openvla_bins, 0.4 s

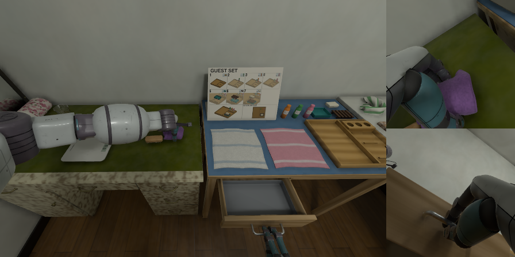R 295 413 610, -2 -53 85, 1 -85 -53, 0, tips 21 50 152, 31 64 154, 6 63 153. L -108 27 882, -1 67 74, 12 74 -66, 63, tips 22 -17 154, 30 -100 155, 6 -100 154. Base. Head 0 46. Camera 1399, 0 -70 -72

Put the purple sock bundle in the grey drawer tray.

128 152 104 128 128 128 1 129 128 128 128 128 128 128 128 128 128 128 128 128 128 128 78 128 120 128 128 133 128 128 135 128 128 128 128 128 128
